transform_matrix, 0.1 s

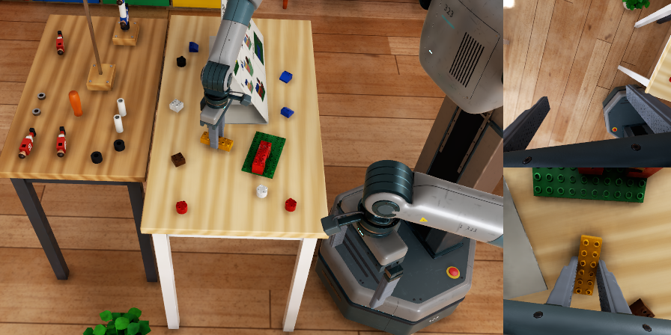R 604 -327 20, 0 0 -100, 74 67 0, 30. L 635 370 403, 0 0 -100, 0 -100 0, 128. Base. Camera 1077 724 1365, -31 -53 -79, -89 44 5
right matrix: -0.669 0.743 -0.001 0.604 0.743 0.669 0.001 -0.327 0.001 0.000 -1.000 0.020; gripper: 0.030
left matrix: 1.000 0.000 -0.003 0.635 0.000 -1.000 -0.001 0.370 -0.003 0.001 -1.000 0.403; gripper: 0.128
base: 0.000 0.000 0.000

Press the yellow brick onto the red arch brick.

right matrix: -0.714 0.701 -0.002 0.602 0.701 0.714 0.000 -0.323 0.002 -0.001 -1.000 0.041; gripper: 0.000
